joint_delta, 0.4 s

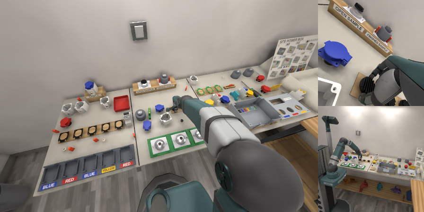R joints -79 34 97 12 0, 163 617 22, 0 0 -100, 19 98 0, 26, tips 15 18 124, 15 75 126, 6 44 75. Torso joints 492. Base. Head 76 55. Camera -43 243 633, 14 56 -82, 97 -24 0

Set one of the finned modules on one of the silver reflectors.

R500500500500500482t501509499i501489499m500500496 B500500500
